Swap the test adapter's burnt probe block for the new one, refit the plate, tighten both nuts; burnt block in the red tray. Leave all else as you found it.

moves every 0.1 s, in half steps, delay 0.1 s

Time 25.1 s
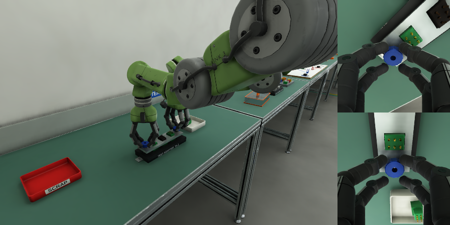C523 R508599440500600500433500574014t519485646i518515646m482515646r482485647e573535400 L476599409500600500600500495011t518513647i518486647m482486647r482514647e515525344

Rt500504500i500501500r500504500 Lt500495498i500507497m500506497r500494498
Rt500502499i500496498m500497498r500504498 Lt500492496i500511495m500510495r500490496
Rt500505497i500490496m500493496r500508496 Lm500510495
R502498501500486500500m500492496 L503498499502488501500t500493496i500510495m500510495r500493496
R503498499500464500500t500506497i500489496m500492497r500507497 L503498499502464501500t500493496i500510495r500493496
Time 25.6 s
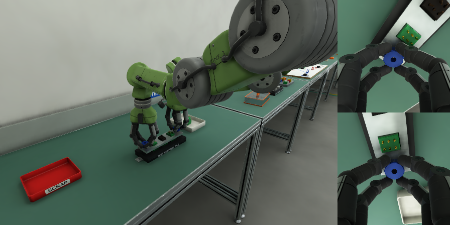C523 R507600440501600500442500581009t519488646i518513646m482510645r482491645e573535400 L476600409500600500599500483003t519509646i518490646m482491645r482508645e515525344

R503496499500432500500t500507497i500488495r500506497 L503496499500432500500t500492496i500512495m500511495r500492496
R503496497499402502500 L503496499500402500500i500511496m500511496r500492497
R503498499499384502500t499508497i500486495m500493497r500508497 L503496499500384500500t499491497i500512496m500512496r500491497
R503496499500376500500t499508496i500484493m500489495r500511495 L503496499500376500500t499490496i500514494m500513494r500490496
R503496497500374500500t499509496i500483493m500487494r500513494 L503496499500374500500t499489495i500516493m500515493r500488494
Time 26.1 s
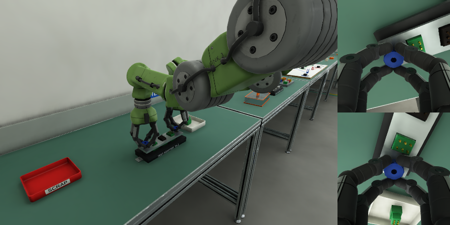C523 R507600440500600500404500529005t519491645i518511645m482507644r482493644e574535400 L476600409500600500589500546001t519508645i518491645m482492645r482508645e515527343

R503496497500376500500i500483492 L501498498500376500500t499488495i500517492m500516492r500486493
R503496497500376500500t500510496i500482492m500486494r500513494 L501496498500376500500i500516492
R503496497500376500500 L503496497499376502500i500516492m500516492
R503496497500374500500r500514493 L503496497499374502500
R505496498500374500500t499510495m500486493 L503496499500374500500t499490495i500513494m500513494r500488495
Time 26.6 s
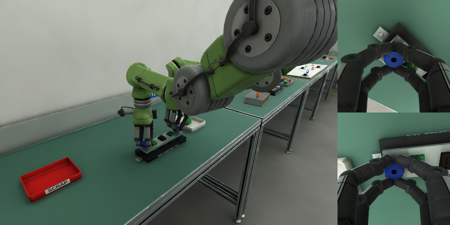C523 R507600440500600500431500428001t519492645i518509645m482506644r482494644e573534400 L476600409500600500499500600000t519508646i518492645m482492645r482507644e515529343

R505496498502376501500 L501496498500376500500t499492496i500511495m500512495r500490496
R504498500502376501500 L501496498500376500500i500510496m500510496r500491497
R504496500501376498500 L503496497500376500500t499493497i500509496m500510496r500492497
R504496500501376498500 L503498497500374500500t499494497i500508496m500509496r500493497
R504498500500374500500 L501498496500374500500t499494498i500507497m500508497r500494497
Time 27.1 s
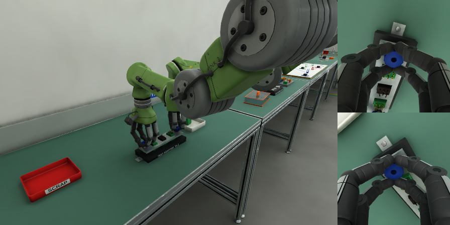C523 R507600440500600500522500403000t520494644i518508645m482506644r482494644e573533400 L476600409500600500416500554000t519508646i518492646m482492646r482507645e515530343

R504496500500374500500 L501498496500376500500t499495498i500506498m500506498r500495498
R504496500500376500500 L503498497500376500500r500496498
R504496501502376501500 L503498497500374500500t499496498i500505498m500505498r500497499
R504496501502374501500 L503498497500374500500i500504498m500504498r500498499
R502496501500374500500 L503498497500376500500t499497499i500502499m500503499r500499500
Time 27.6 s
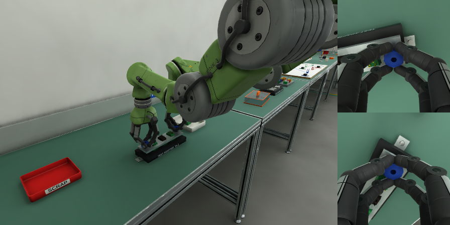C523 R507600440500600500599500487000t520493644i518508645m482506644r482494644e573532400 L476600409500600500420500440001t519508646i518491646m482491646r482508645e516532342

R502496501500376500500 L503498497501376498500t499498499m500503499
R503496499500376500500 L503498499501376498500t500497499i500505498m500504498r500498499
R503496499502376501500 L503498497500376500500i500504498
R503496499500374500500 L503498497500374500500
R503496499500388500500 L503498497500388500500
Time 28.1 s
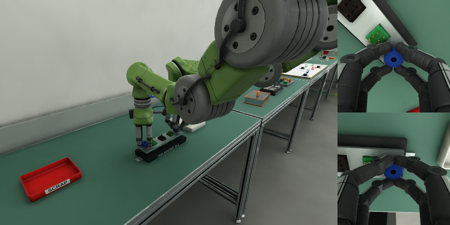C523 R507600440500600500557500582000t520493644i518508645m482506644r482494644e573530400 L476600409500600500517500401002t519509646i518490646m482491646r482508645e516533342

R503498499500412500500 L503498499501412498500t499496498i500506498m500506498r500497499
R503496499500444500500t499507497i500486493m500488494r500513494 L503496499500444500500t500498499i500503499m500503499r500499499
R503494499500474500500t499500499i500495497m500497498r500504498 L503494499500474500500t500501500i500501500m500499500r500500501
R503490499500506500500t499492502i500506501m500508502r500493502 L503492499500506500500i500499500r500501500
R503486497500536500500t499490502i500509501m500511502r500489502 L503486499500536500500t500502500i500498500m500498500r500502500
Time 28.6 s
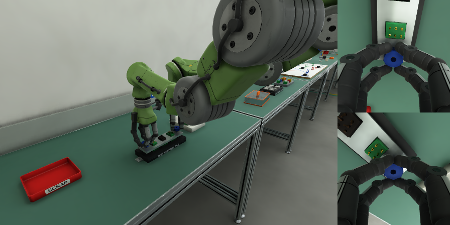C523 R507600440500600500494500600000t520493644i518508645m482506644r482493644e573529400 L476600409500600500574500433003t519509646i518490646m482490646r482508645e516533343

R503484497499568502500t499490502i500510501m500512502r500488502 L503484499500568500500t500502500i500498500m500498500r500503500
R503488497502598501500t499493501i500507501m500509502r500489502 L503488499502598501500t500503500i500498500m500497500r500503500
R503496499500616500500t500498501i500503501m500503501r500497501 L503496497500616500500t499507500i500495500m500495500r500506500
R500498500500624500500i500500501 L501498498500624500500m500495500
R500500500500624500500t500501500i500499500 L500500500500624500500r500505501
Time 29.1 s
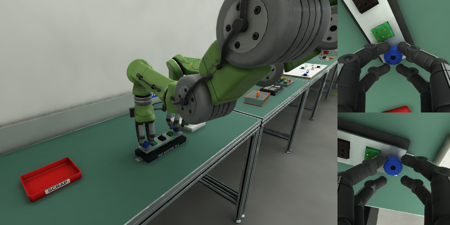C523 R508597440500600500555500583022t518481647i518519647m482519647r482480647e573530400 L476597409500600500519500402011t519513647i518486647m482487646r482512646e516533342

R501500498500624500500 L500500500500624500500i500498500
R501498498500624500500 L501500498500624500500
R503498499500626500500 L501498498500624500500
R503498499502626501500 L501498496500626500500
R503498499502624501500 L503498499500626500500
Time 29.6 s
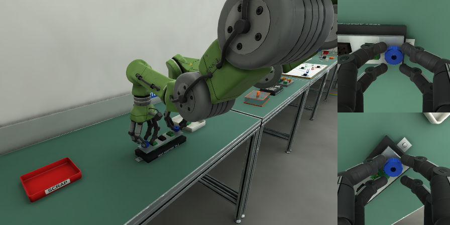C523 R507598440500600500599500488020t518482647i518518647m482518647r482482647e573531400 L476598409501600500421500438019t518517646i518483647m482483646r482517647e515531343

R501498498500624500500 L503498499502624501500
R500498500500624500500 L501498498502624501500
R501498498500624500500 L501498498500624500500
R501498498500624500500 L501498498499624502500
R501498498500624500500 L503498499502624501500
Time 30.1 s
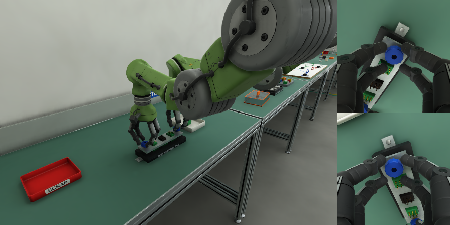C523 R507597440500600500545500411020t518482647i518518647m482518647r482482647e573532400 L476598409500600500405500533019t518517646i518483647m482483646r482517647e515530343

R501498498500626500500 L503500499500626500500
R503500497500624500500 L501498498500624500500
R503500499500624500500 L501498498500624500500
R503498499500624500500 L501498498502624501500
R500498500500626500500 L501498498502626501500
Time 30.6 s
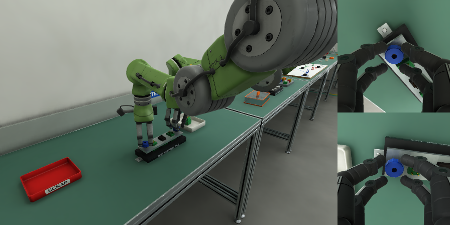C523 R508598440500600500432500426020t518482647i518518647m482518647r482482647e573533400 L476598409500600500497500600019t518517646i518483647m482483646r482517647e515528343

R501498498502626501500 L501500498500624500500
R501498498502624501500 L503498499500624500500
R503502499500624500500 L503500499500624500500
R502504501499624502500 L503504499500626500500
R503508499500612500500t500506500i500495500m500494500r500506500 L500508500502612501500t500495500i500505500m500504500r500495500e496488505
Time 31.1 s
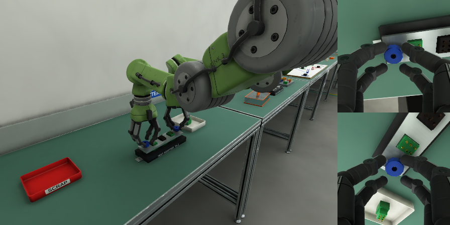C523 R507598440501600500404500527020t518482647i518518647m482518647r482482647e573534400 L476598409500600500588500548019t518517646i518483647m482483646r482517647e515526343

R501508498500588500500 L501510498500588500500e497488503
R501508496500556500500t500506500i500495500m500494500r500506500 L501508498500556500500i500505500m500504500r500494500
R501504498502526501500i500499499m500497499r500503499 L503504499500526500500t500496500i500505500m500505500r500495500
Rt500505498i500493498m500493497r500507497 Lt500499500i500503499m500502500r500497499
Rt500507497i500490496m500489495r500511495 Lt500494498i500510496m500509497r500490496
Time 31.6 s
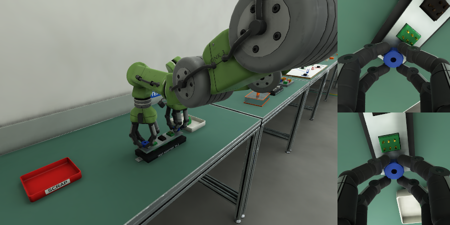C523 R507600440500600500441500581009t518488647i518513647m482512647r482488647e573534400 L476600409500600500599500483009t518512646i518487647m482487646r482512647e515525344

Rt500506497i500491497m500492496r500509496 Lt500491496i500514493m500514494r500485493
R503498499500486500500t500507497i500490496m500490496r500508497 L501498498500486500500t500491496i500514494
R503498499500464500500t500507496i500489495m500490495r500509496 L501496498500464500500t500491496i500513494m500513494
R503498499500432500500t500509496i500488495m500489495r500510496 L503496499500432500500i500513495
R503496499500402500500 L503496499500402500500r500488495
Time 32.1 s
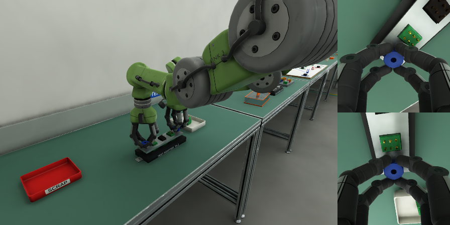C523 R507600440500600500433500574004t519491646i518510645m482508645r482493645e573534400 L476600409500600500600500494002t519509645i518491645m482491646r482507645e515525344

R503496499500384500500i500487495m500489496r500511496 L503496499502384501500t499491496i500514494m500514494r500486494
R503496499500376500500t499509496i500485493m500487494r500512494 L503496497502376501500t499490495i500516492m500516492r500484492
R503496497500376500500t499510495i500484492m500485493r500514493 L503496497500374500500t499489495i500517492m500517492r500483492
R503496497500376500500i500483492r500515492 L503496499498374499500r500484492
R503496497500376500500t499510495i500482492m500484492 L503496499500376500500
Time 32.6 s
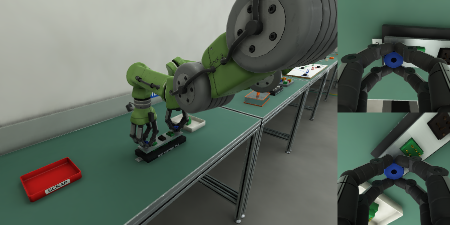C523 R507600440500600500400500496002t519492645i518510645m482507645r482494645e574534400 L476600409500600501569499573000t519507645i518493645m482492645r482506645e515527343

R503496497500374500500i500483492 L503496499499376502500t499491496i500515493m500515493r500485493
R503496497500374500500 L503496497499374502500t499493497i500513494m500513494r500487494
R505496498501374498500 L503496499500374500500t499495498i500511495m500511496r500489495
R505496498501376498500 L503496499500376500500t499496498i500509496m500509496r500491496
R505496498501376498500 L503496499500376500500t499497499i500507497m500507497r500494497
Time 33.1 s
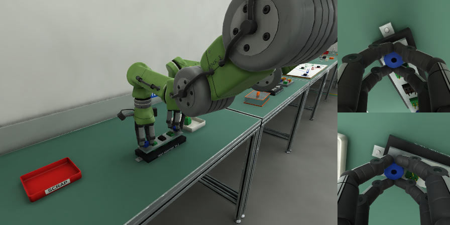C523 R507600440500600500468500405001t519493645i518509645m482507645r482494644e574533400 L476600409500600500456500590000t519506645i518493645m482492645r482506645e516529343

R505496498500376500500 L503496499500374500500t499498499i500505498m500505498r500496498
R504496500500374500500 L501496496500374500500t499499500i500504499m500503499r500497499
R504496500500374500500 L501496498500374500500t499499500i500502499m500502499r500497499
R504496500500376500500 L501498498500376500500t499500500i500502499m500502499r500498499
R504496500501376498500 L501498496500376500500i500502499
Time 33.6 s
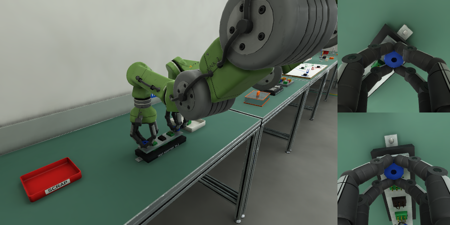C523 R507600440500600500562500422001t519492645i518509645m482506645r482493645e573532400 L476600409500600500401500512000t519507646i518492646m482492646r482508646e516531343

R504496500501374498500 L503498497500376500500t499500500i500501500m500502500r500499500
R504496501500374500500 L503498497498374499500m500501500
R504496501500374500500 L503498497498374499500t499501500
R504496501502376501500e499500502 L503498497500374500500
R504496501502376501500 L503498497500376500500r500500499
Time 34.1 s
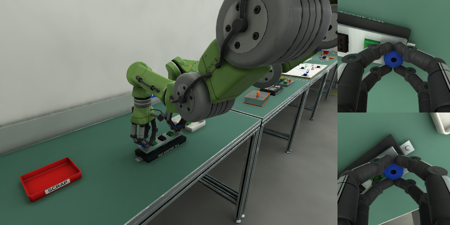C523 R507600440501600500595500531000t519492645i518509645m482506645r482493645e573530400 L476600409500600500454500411000t519508646i518491646m482490646r482508646e515532343

R502496501500376500500 L503498497500376500500i500501500
R502496501500374500500 L503498497500374500500
R503496499500388500500 L503498497500388500500i500501499r500499500
R503496499500412500500 L503498497500412500500t499499500i500503499m500503499r500498500
R503496499500444500500t499509496i500486494m500487494r500513494 L503496497500444500500t499500500i500502499m500502499r500499500
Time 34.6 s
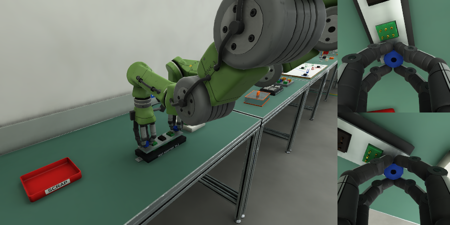C523 R507600440500600500519500598001t519492645i518509645m482506645r482493645e573530400 L476600409500600500556500417000t519508646i518491647m482490646r482508646e516534343

R503492499500474500500t499502499i500495498m500497498r500504498 L503494497500474500500t499504501i500497500m500498500r500503500
R503488499500504500500t499493501i500505501m500508501r500493501 L503490499500504500500t499508501i500493500m500494500r500508500
R501484498500528500500t499491501i500508501m500511502r500490502 L503486499500532500500t499510501i500492500m500493500r500510501
R501482498499552502500t499491501i500509501m500512502r500489502 L504484500502562501500t500508500i500492500m500493500r500509500
R501490498500576500500i500506501m500508502 L505490498500592500500t500504500i500495500m500496500r500505500
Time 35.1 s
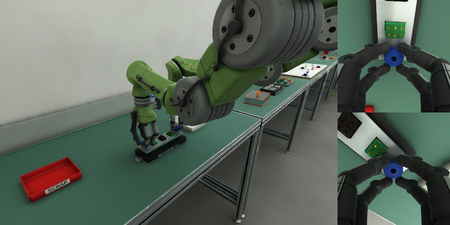C523 R507598440501600500502500600010t519487646i518512646m482511645r482488646e573529400 L476598409500600500568500427012t518514647i518486646m482486646r482514646e516534343

R500496500500594500500t500496500i500505500m500505500r500494500 L505494498500610500500t500503500i500496500m500496500r500504500
R497498503500600500500t500492500i500508500m500508500r500492500 L503498497500616500500t500508500i500492500m500492500r500508500
R500500504500600500500t500491500i500509500m500509500r500491500 L503500497500618500500t500509500i500491500m500490500r500509500
R501498503500600500500m500507500r500493500 L504498495500618500500m500492500
R504498501502602501500t500497500 L503498492500618500500
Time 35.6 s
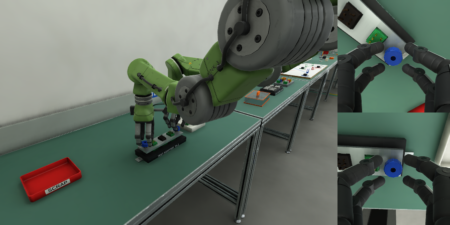C523 R507597441500600500565500576029t518477647i518522647m482522647r482478647e572530400 L477597409500600500494500400028t518523647i518478647m482479647r482522646e516533342

R506498502502600501500 L501498492500618500500
R508498503500600500500 L498498493500618500500e497488501
R508498503500600500500 L498500493500618500500
R506498502500600500500 L496498494500616500500
R509500499500600500500 L494500493499618502500
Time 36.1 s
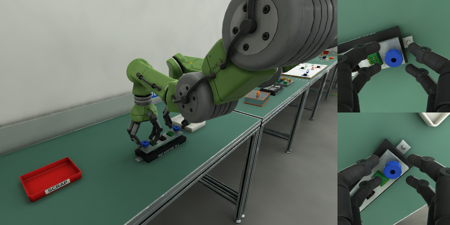C523 R508597442500600500599500488039t518472647i518527647m482527647r482473647e573530401 L477597408501600500406501465039t518528647i518473647m482472647r482527646e516531341

R509498499500600500500 L492496497501618503500
R510498495500600500500 L492498497500618500500
R508496495500600500500 L491498501500616500500
R508500490500600500500 L490498503500618500500
R506500489500600500500 L493498506500618500500
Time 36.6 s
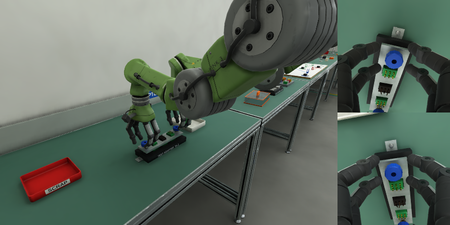C523 R510597442500600500553500415039t518472647i518527647m482527647r482472647e575532400 L474597407500600500422500563039t518528647i518473647m482472647r482527646e515529342

R506500489500600500500 L495498509500618500500
R504498489500600500500 L497498509502616501500
R503498486500600500500 L498498510502616501500
R501498485500600500500 L500498513502618501500
R499500487500602500500 L503498514500618500500
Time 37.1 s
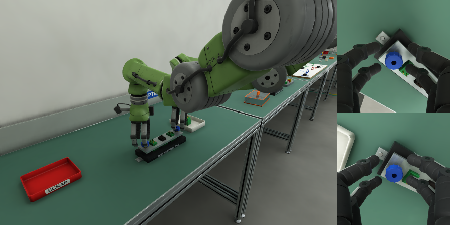C523 R511597439500600500477500403039t518472647i518527647m482527647r482472647e577534398 L473597409500600500504500600039t518528647i518473647m482472647r482527646e514527344

R494500487500600500500 L508500514500618500500
R491504488500600500500 L511504510500618500500
R491508490500588500500t500505500i500495500m500495500r500505500 L512508509500604500500t500495500i500505500m500505500r500496500
R494510493500570500500 L511510506502580501500
R498508495500544500500t500505500i500495500m500495500r500505500 L508508503502550501500t500495500i500505500m500505500r500496500
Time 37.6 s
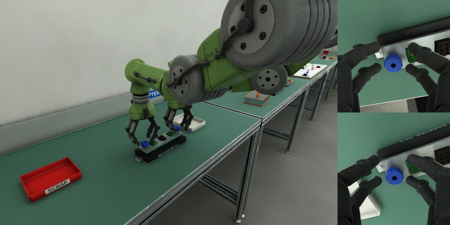C523 R509598436500600500407501463038t518473647i518527647m482527647r482473647e576535397 L474598413500600499592500540037t518527647i518473647m482473647r482527646e513524347

R499504497t500505500i500495500m500495500r500505500 L504504500t500495500i500505500m500505500r500496500
Rt500502499i500496499m500496499r500504499 Li500504500m500504500r500496500
Rt500506498i500491497m500490497r500509497 L503498499500500500500t500499500i500502500m500502500r500498500
Rt500509496i500485494m500483494r500515494 Lt500496498i500507497m500508497r500493498
Rt500511496i500484493m500481492r500518493 Lt500491496i500514495m500515494r500486495
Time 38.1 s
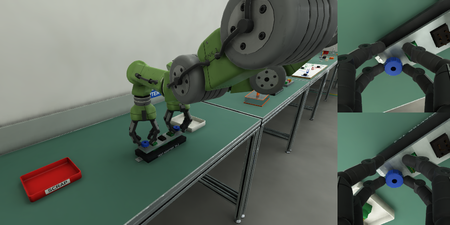C523 R508599436501600500402501481022t518480646i518519646m482522647r482480646e575535397 L475599414500600500598500518023t518520647i518480647m482478647r482522646e513524347

R504498500499488502500i500489496 L501500498500486500500t500488495i500518493m500520492r500481493
R508498501499466502500t500503499r500516494 L497498497500464500500i500513495
R512498502500434500500t500491504i500514506m500498500r500500501 L492498493500434500500t500496499i500506498r500483494
R515498506500404500500m500498501 L489498490500404500500t500510505i500486506m500501501r500499501
R516498510500386500500i500513505r500501501 L488498487500386500500
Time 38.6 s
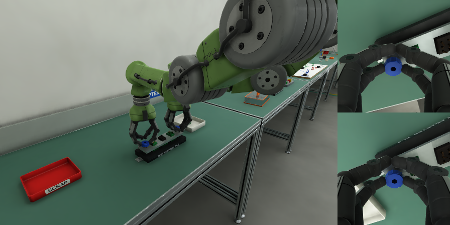C523 R509599436500600500409500459001t518489643i518506641m482521646r482480646e576535397 L474600413500600500591500541000t518509642i518496641m482480646r482520646e513524347

R515498512500378500500m500496500r500502501 L491498484500378500500i500487505m500502501
R512498515500376500500m500495500 L494498481500378500500
R506498517500378500500m500494499r500503500 L497498480500378500500t500501500r500497500
R502498518502378501500m500494499 L499500480500378500500m500504499r500496500
R498498516502378501500m500494498e490496511 L502500482500376500500m500504499r500495499
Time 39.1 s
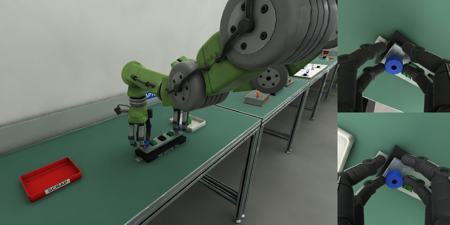C523 R512599440500600499490499400021t518481646i518519646m482522648r482479648e577534398 L472599409500600500510500599021t518519647i518481647m482479647r482522647e513527344

R494500515500376500500m500494498r500504498e487498512 L509500482498376499500e507506488
R491498514500378500500m500494498 L513498483498378499500r500495499
R487498512502378501500m500494498r500505498 L516498487500378500500r500494498
R485498507502378501500r500506498 L517498489500378500500m500505498
R484498503500376500500m500494498 L518500492500378500500r500493498
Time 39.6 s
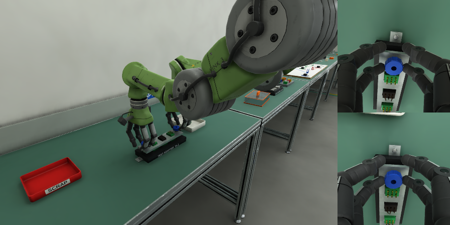C523 R510599444500600500583500445022t518481646i518519646m482520647r482478647e574533401 L474599406500600500417500555022t518519647i518481647m482480647r482521648e515530340

R483498500500376500500r500507498 L521498495498376499500r500493498
R482498496500378500500m500494498 L520498499498376499500r500493497
R484498490500378500500r500508498 L520498503500378500500m500505498r500492497
R486496486500376500500r500508498 L518498509500378500500m500506498
R488498485500376500500r500509498 L515498512500378500500
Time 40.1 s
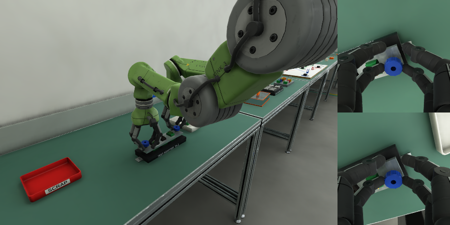C523 R505599444501600500588499547022t518481646i518519646m482520647r482478647e570530403 L478599405500600500412500452022t518519647i518481647m482479647r482520647e518533339

R493498485499392502500 L511498510500390500500m500507498r500492498
R499498487499414502500m500493497r500509497 L507498509502414501500
R499496491500446500500 L506496507503446499500r500492497
R502492494500476500500m500492497r500510497 L503492503501476498500m500508498
R503484497500494500500 L503484499r500492497
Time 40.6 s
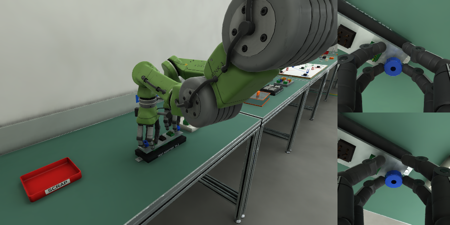C523 R503599441500600500526500597022t518481646i518519646m482520647r482479647e569529402 L480599408500600500474500403022t518519647i518481647m482479647r482520647e518533340

R503480499 L501478498m500509498r500491498
R500478500m500491498r500510497 L503478499
R501482498 L501482498
R501486498 L501488498m500510497r500491497
Rm500490497r500510497 L501494498
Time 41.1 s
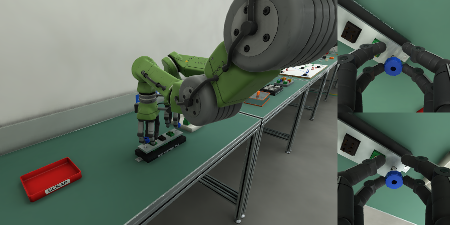C523 R503595441500600500520500598022t518481646i518519646m482521647r482480647e570528401 L481595408501600500480500402022t518519647i518481647m482479647r482520647e518533341

hold
Rr500511497 Lm500511497
Rm500489497
R506498496 L506498496m500511496r500490497
R510500491 L510498489m500511496
R521500478m500488496r500511496 L521500478
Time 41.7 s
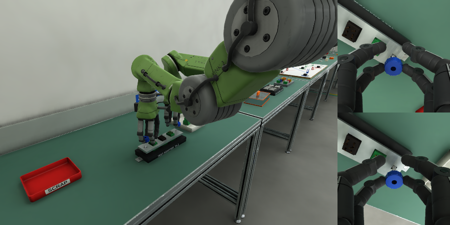C523 R503594441500600500520500598022t518481646i518519646m482521647r482480647e570528401 L481594408501600500479500402022t518519647i518481647m482480647r482520647e518533340

R535502464 L535504464m500512496
R549504448 L549504448499498502500
R560506437 L562506435r500489496
R560510437m500487496r500512496 L561510437
R552518447 L554518445500500500500
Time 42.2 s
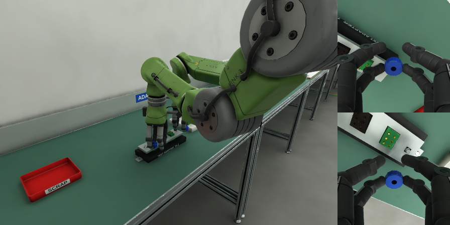C523 R511595433500600500520500598022t518481646i518519646m482520647r482480647e581532394 L488595400500600500480500402022t518519647i518481647m482480647r482520647e525537329

R535532464 L537532463r500488496
R518550479 L520552480
R507558492m500486496 L507558492m500513496
R503550499 L501548498
R503534499t500494500i500506500m500493496r500506496 L501536498t500505500i500494500m500507497r500493497
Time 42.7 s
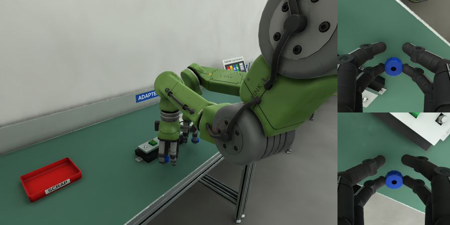C523 R521603422500600500520500598022t518481646i518519646m482520647r482480647e589536388 L499603390500600500480500402022t518519647i518481647m482480647r482520647e530539320

R503522497t500491501i500509501m500496497r500502497 L503524499t500508500i500491500m500503497r500498497
R503514497t500492500i500508500m500498497r500501497 L503514497m500501497r500499497
R503508499t500496500m500499498r500500498 L501506496m500500498r500500498
R501504498m500501499r500500499 L501504498m500499499r500500499
R500502500m500502500r500499500 Lm500498500r500501500
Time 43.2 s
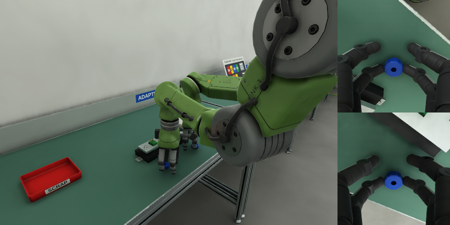C523 R521611423500600500520500598038t518473647i518527647m482521645r482478645e589537388 L499611389500600500480500402038t518527647i518473647m482479645r482522645e530540320

Rm500503500r500498500 L500502500m500498500r500502501
Rm500503501r500497501 Lm500496501r500504501
Rm500504502r500496502 Lm500496502r500504502
Rm500504502 L503498499m500496502r500504502
Rr500497501 Lr500502501
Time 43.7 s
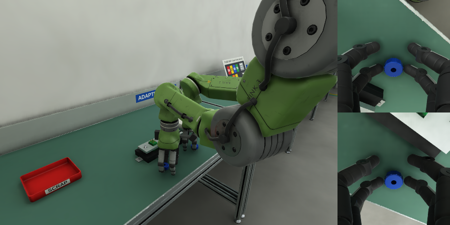C523 R521611423500600500520500598039t518473646i518528646m482524645r482475645e589537389 L498612390500600500480500402039t518527647i518472647m482475646r482525646e530540320

R501494498t500498500i500501500m500503500r500497500 L503494499t500502500i500499500m500497500r500503500
R501486498r500498500 L501484498500502500500m500498500
R502472507500504500500t500505500i500495500m500495500r500504500 L500470504500512500500t500505500i500495500m500495500r500505500
R502456522500512500500t500505500i500495500m500495500r500504500 L498458512500528500500t500509500i500490500m500490500r500510500
R503444544500524500500t500505500r500504500 L495448524500550500500t500511500i500488500m500489500r500511500
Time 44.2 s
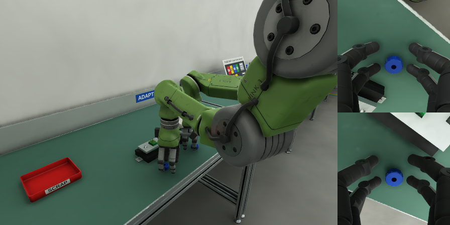C523 R521610423500600500520500598041t518471647i518528646m482528646r482472646e589537388 L499610390500600500479500402041t518529647i518472647m482471647r482529647e530540320

R504436565500534500500t500504500i500496500m500496500r500504500 L495442532500572500500i500491500m500491500
R505442585500548500500t500503499i500496499m500496499r500504499 L493448542500586500500
R508458601500562500500t500507498i500490497m500489497r500510497 L491464548499592502500
R507476613500574500500t500501500i500499500m500499500r500501500 L491480552497594501500
R507490620501582498500t500504499i500494498m500494498r500506499 L491490554498594499500
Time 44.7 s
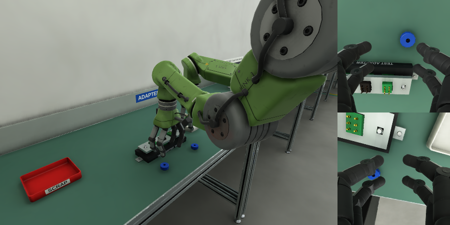C523 R522595441499600500554501584024t518480646i518520645m482519646r482480645e584533396 L497597399500600500424500435064t518540647i518460647m482460647r482540647e527537328

R506498617501582498500t500497501i500504502m500505502r500497502 L490496556500592500500
R507502609503578499500t500498501 L490498556502594501500
R507500592502566501500 L491496554500594500500
R505500574502554501500 L490496552500594500500
R503498555502540501500 L490496550500588500500
